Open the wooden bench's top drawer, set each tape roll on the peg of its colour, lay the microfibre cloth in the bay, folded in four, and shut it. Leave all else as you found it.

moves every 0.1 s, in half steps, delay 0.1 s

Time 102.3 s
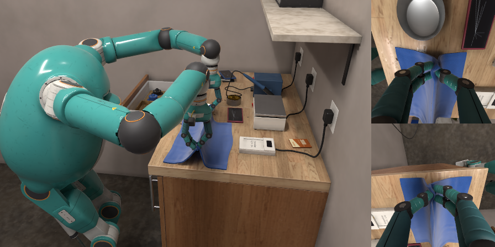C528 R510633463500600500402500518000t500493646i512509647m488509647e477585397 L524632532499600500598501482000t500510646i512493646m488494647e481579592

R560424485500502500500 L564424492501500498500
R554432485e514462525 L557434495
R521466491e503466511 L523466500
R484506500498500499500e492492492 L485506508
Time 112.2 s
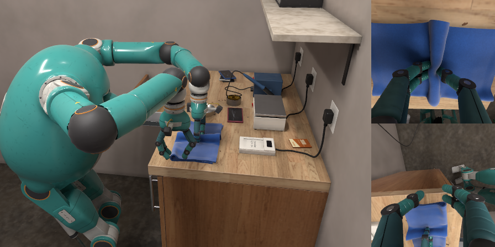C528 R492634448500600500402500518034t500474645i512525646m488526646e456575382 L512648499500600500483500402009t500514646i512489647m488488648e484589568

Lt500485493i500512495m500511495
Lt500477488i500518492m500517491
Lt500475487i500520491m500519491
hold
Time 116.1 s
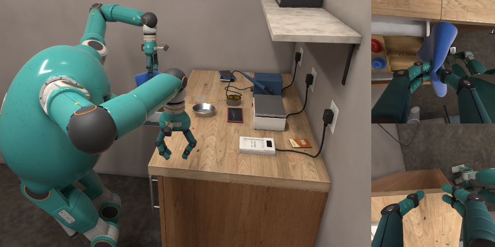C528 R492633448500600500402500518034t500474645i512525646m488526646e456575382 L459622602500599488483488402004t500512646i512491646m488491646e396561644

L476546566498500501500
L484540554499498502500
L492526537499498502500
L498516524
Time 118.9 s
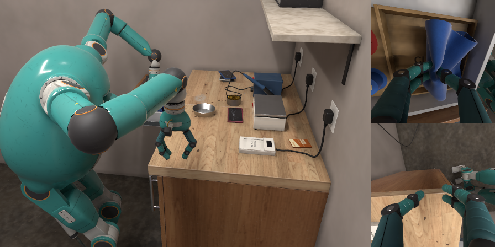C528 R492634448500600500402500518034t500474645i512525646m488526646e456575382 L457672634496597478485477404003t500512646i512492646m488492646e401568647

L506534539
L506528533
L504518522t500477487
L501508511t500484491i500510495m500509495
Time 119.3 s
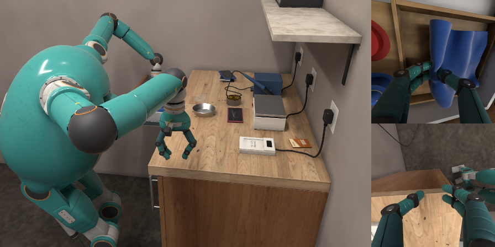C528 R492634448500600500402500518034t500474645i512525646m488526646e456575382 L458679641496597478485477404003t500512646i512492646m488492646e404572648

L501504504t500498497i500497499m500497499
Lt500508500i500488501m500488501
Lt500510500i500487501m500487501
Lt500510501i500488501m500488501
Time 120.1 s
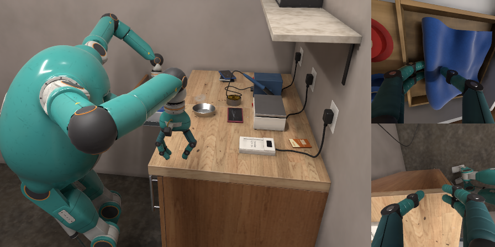C528 R492634448500600500402500518034t500474645i512525646m488526646e456575382 L458679642496597478485478404029t500523645i512477647m488477646e405573648

L501494504507500498500
L500492506511500499500
L502490507511500497500i500497500m500497500
L502490507511500497500
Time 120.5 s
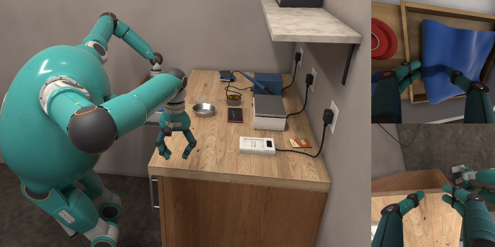C528 R492634448500600500402500518034t500474645i512525646m488526646e456575382 L458678643497599483484483403049t500533645i512467647m488467646e404572648

L502490507511500497500
L502490509511500499500
L502490515510500501500
L503488519508500500500
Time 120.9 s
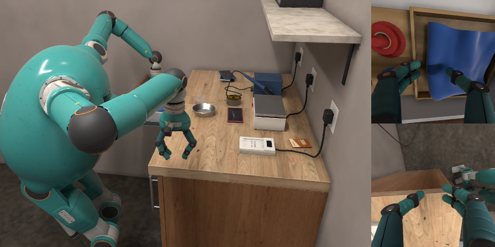C528 R492634448500600500402500518034t500474645i512525646m488526646e456575382 L459676646499600492484491402050t500534645i512467647m488467646e403570647

L504484524507500498500
L504470524504500499500
L503456519
L502456515502500501500
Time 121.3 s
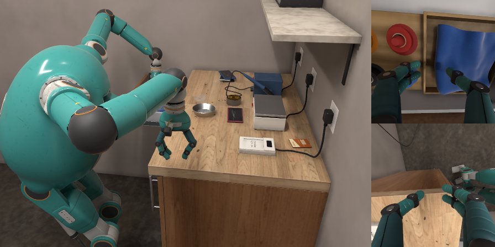C528 R492634448500600500402500518034t500474645i512525646m488526646e456575382 L459671650499600496484496401050t500534645i512467647m488467646e401568647

L501466511
L501482504
L501494502
hold
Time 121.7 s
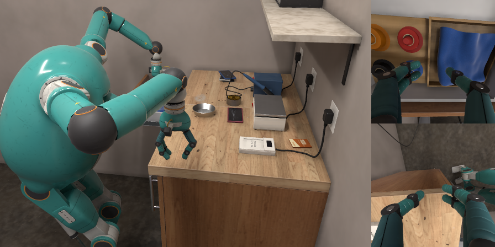C528 R492634448500600500402500518034t500474645i512525646m488526646e456575382 L460665652499600497484496401050t500534645i512467647m488467646e399565646

hold
L500490500496498499500
L498478501493496496500
L493460511485490494500e472488495
L485448519479486494500t500496500i500504500m500504500
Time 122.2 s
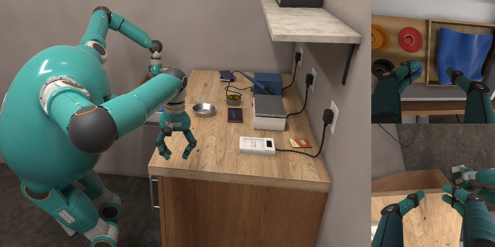C528 R492634448500600500402500518034t500474645i512525646m488526646e456575382 L460662652500600494486494401050t500534645i512467647m488467646e398564645

L475446533474482495500t500495500i500505500m500505500
L462452542472480495500t500495500i500505500
L452460547471478492500t500495500i500505500m500505500
L445470551473474493500t500495500i500505500m500505500
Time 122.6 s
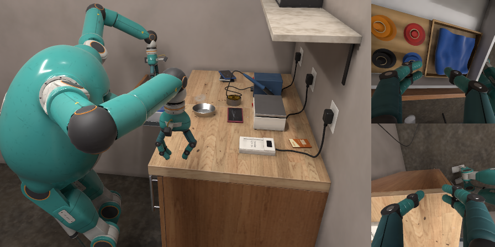C528 R492634448500600500402500518034t500474645i512525646m488526646e456575382 L454651658506597476498477403042t500530646i512471647m488471646e391561643

L437484556477472494500t500495500i500505500m500505500
L435494555481470495500t500495500i500505500m500505500
L434504553483468495500t500495500i500505500m500505500
L435512549485468494500t500495500i500505500m500505500
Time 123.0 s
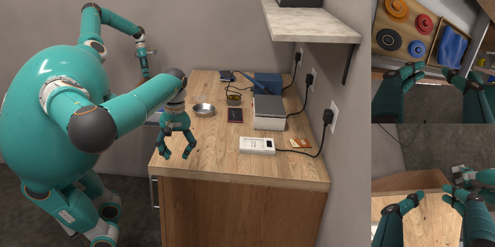C528 R492634448500600500402500518034t500474645i512525646m488526646e456575382 L441647669518591462515459410031t500524645i512477647m488476646e387560642

L439520544485468494500t500495500i500505500m500505500
L442526540487466494500t500495500i500505500m500505500
L447532535488466493500t500495500i500505500m500505500
L451536535490466491500t500495500i500505500m500505500
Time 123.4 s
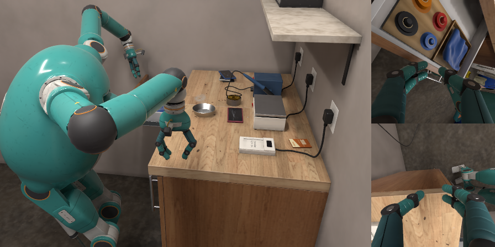C528 R492634448500600500402500518034t500474645i512525646m488526646e456575382 L428651679532585458534448422019t500518645i512482647m488482646e387563643

L456540532490466491500t500495500i500505500m500505500
L461542529490466491500t500495500i500505500m500505500
L470544527490466491500t500495500i500506500m500505500
L476544527490468489500t500495500i500506500m500505500
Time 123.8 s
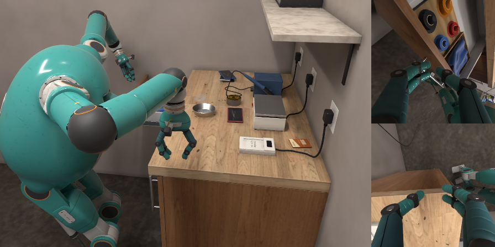C528 R492634448500600500402500518034t500474645i512525646m488526646e456575382 L419659685548578461548439437008t500512645i512488647m488488647e393570647

L479548525490466489500t500495500i500506500m500505500
L484552523489466487500t500496500i500505500m500505500
L490552520489466487500t500498499i500502499m500502499e492578506
L496554515489466487500t500491496i500508497m500507497e479566503
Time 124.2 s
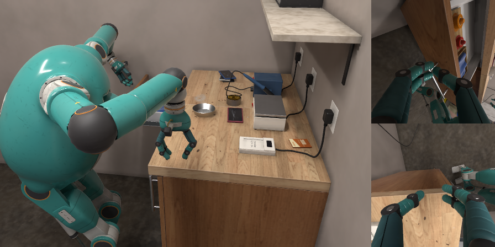C528 R492634448500600500402500518034t500474645i512525646m488526646e456575382 L415669691563571468556430455000t500507645i512494647m488493647e402588651

R500500500 L501552513487466486500t500484491i500513493m500512494e475562500
L506554508485468488500t500479488i500518491m500517492e478560496
L512548507487470488500t500485492i500513494m500511495e481546495
L515544504489472489500t500492497i500507497m500506498e485536496
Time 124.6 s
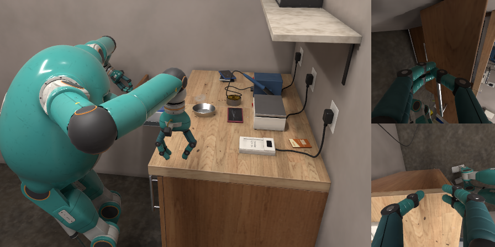C528 R492634448500600500402500518034t500474645i512525646m488526646e456575382 L416680694576561478557421476000t500502643i512498645m488497645e397602650

L513534499492480492500t500499500i500501500m500499500e488524497
L511520499493488494500t500501500i500499500m500498500e493514496
L506508500497494497500t500501500m500499500
hold
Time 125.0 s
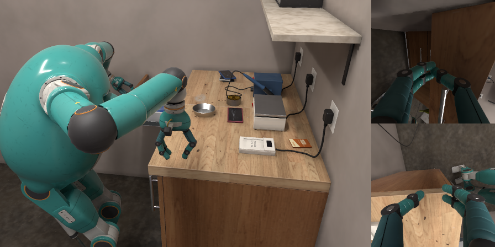C528 R492633448500600500402500518034t500474645i512525646m488526646e456575382 L419687694583555486554416491000t500503644i512496646m488495646e395608649

hold
Lm500501500
L502500501i500501500
L511500499
L524500496
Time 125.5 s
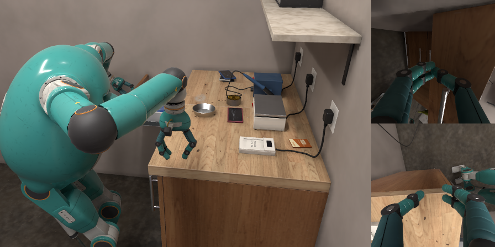C528 R492633448500600500402500518034t500474645i512525646m488526646e456575382 L419687694583554487554416492000t500504644i512496646m488495646e395608650

L539500494
L550500493m500501500
L563500490t500499499
L576500487
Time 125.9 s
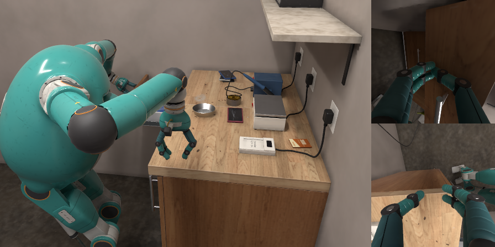C528 R492633448500600500402500518034t500474645i512525646m488526646e456575382 L427687693583554487554416492000t500504644i512496646m488495646e398605650

L597502485t500495498i500508497m500507497
L609502482t500488494i500514493m500514494
L610500482t500483490i500517491m500517491
L609500482t500485491m500515493e536484497
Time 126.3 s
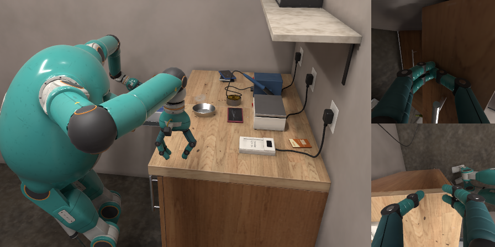C528 R492633448500600500402500518034t500474645i512525646m488526646e456575382 L444687690583555487554416491000t500501642i512496646m488496646e404599651

L609500482t500489494i500512494m500511495e538490496
L610500482t500493497i500509496m500508497
L610500482t500496499i500506498m500505498
L609500482t500500501i500503499m500502499
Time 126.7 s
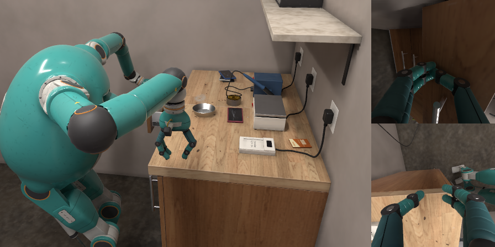C528 R492634448500600500402500518034t500474645i512525646m488526646e456575382 L466687687583555487554416491000t500500643i512497646m488497646e411596650

L610500482m500502499
L609500482t500501501i500503499m500502499
L598500483e547514488
L582500487t500499500i500504498
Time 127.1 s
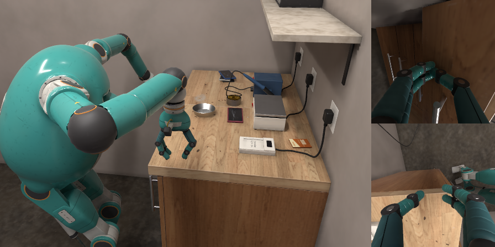C528 R492633448500600500402500518034t500474645i512525646m488526646e456575382 L488687683583555487554416491000t500501643i512496647m488495646e419598649

L563500490t500499500m500504499
L548500492i500505498
L539500494t500499499m500504498
L537500493t500502501i500502499m500502499
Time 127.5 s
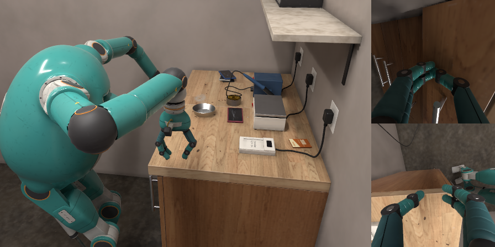C528 R492633448500600500402500518034t500474645i512525646m488526646e456575382 L502687681583555487554416491000t500501644i512496647m488495647e426601646

L535502495t500503501m500501499
L530500496
L515500498
Lm500502499
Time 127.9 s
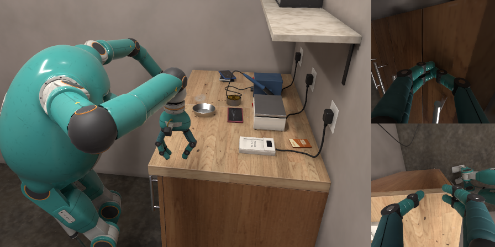C528 R492634448500600500402500518034t500474645i512525646m488526646e456575382 L509687680583555487554416491000t500501643i512496647m488495647e429603645

Lt500500499i500504499m500504499
Lt500502501i500502499m500502499
L504500499t500502501
L501500498
L492496500t500494497i500509496m500508496
L477492502t500491495i500511495m500510495
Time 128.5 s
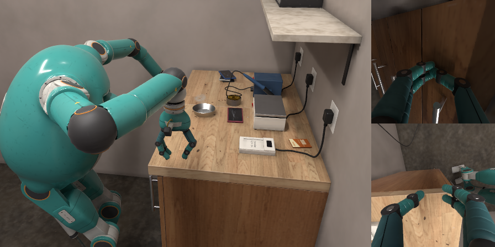C528 R492633448500600500402500518034t500474645i512525646m488526646e456575382 L509687680583555487554416491000t500501643i512495647m488495646e429603645

L455486506t500502499i500500498m500500499
L436476508t500520502i500487500m500482501
L420464503t500526503i500473501m500476501
L416454496t500529503
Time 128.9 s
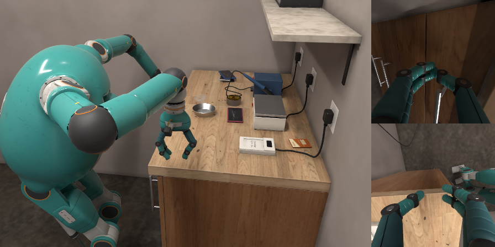C528 R492634448500600500402500518034t500474645i512525646m488526646e456575382 L500684681583554487554416491000t500505643i512495645m488494645e423597648

L421452493i500480500m500482500
L429460495t500510500i500490500
L447472496
L469482498
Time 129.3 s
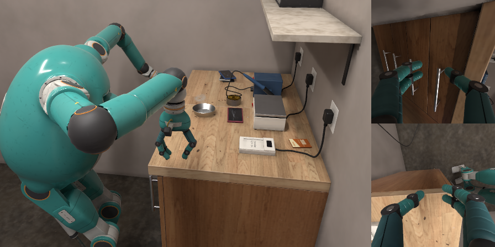C528 R492633448500600500402500518034t500474645i512525646m488526646e456575382 L483675680583554487554416491046t500533646i512469647m488469646e410584650

L488492499
hold
hold
hold
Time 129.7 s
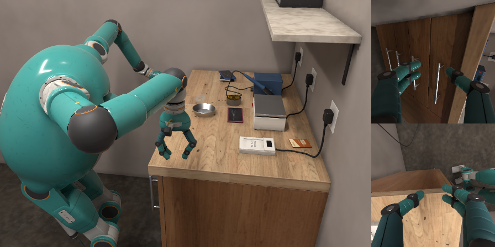C528 R492634448500600500402500518034t500474645i512525646m488526646e456575382 L479672679583554487554416491050t500534645i512468647m488467646e407581649

hold
hold
hold
hold
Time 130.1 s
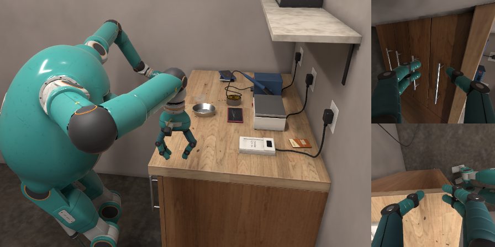C528 R492633448500600500402500518034t500474645i512525646m488526646e456575382 L479672680583554487554416491050t500534645i512468647m488467646e407581649

hold
hold
hold
hold
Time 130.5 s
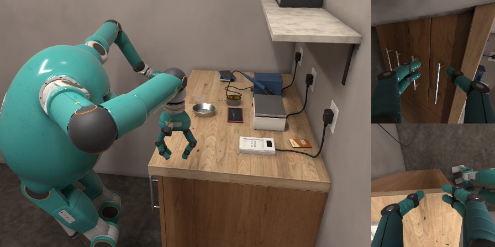C528 R492633448500600500402500518034t500474645i512525646m488526646e456575382 L479672680583554487554416491050t500534645i512468647m488467646e407581649

done
